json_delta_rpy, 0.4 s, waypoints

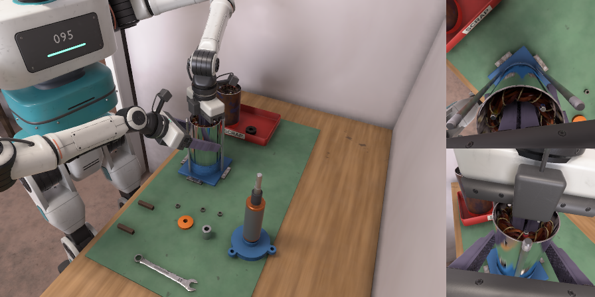R 411 213 126, 22 79 -58, 96 -27 0, 95. L 411 213 109, 0 0 -100, 96 -29 0, 3. Base. Camera 925 -342 737, -47 59 -65, 77 64 2

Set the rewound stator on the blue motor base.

{"right": {"position": {"x": -1.9, "y": -0.3, "z": 0.8}, "rotation": {"roll": 0.0, "pitch": -0.3, "yaw": -0.1}, "grip": 0.98}, "left": {"position": {"x": -3.0, "y": 0.9, "z": 0.0}, "rotation": {"roll": -0.1, "pitch": 0.0, "yaw": 0.0}, "grip": 0.00}, "base": {"forward": 0.0, "left": 0.1, "turn_left": 0.0}}
